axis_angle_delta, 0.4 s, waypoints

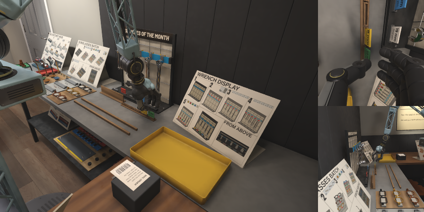R 576 -313 935, 42 -6 -91, 90 -12 42, 14, tips 0 -11 175, 30 27 179, 0 26 178, -30 27 179. Camera -171 -827 1437, 75 46 -48, 53 -84 3

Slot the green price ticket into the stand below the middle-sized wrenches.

position: 0.0 -0.2 -4.2; rotation: -0.26 -0.96 -0.04 0.5; gripper: 1.4; thumb: 0.0 0.0 0.0; index: 0.0 0.0 0.0; middle: 0.0 0.0 0.0; ring: 0.0 0.0 0.0
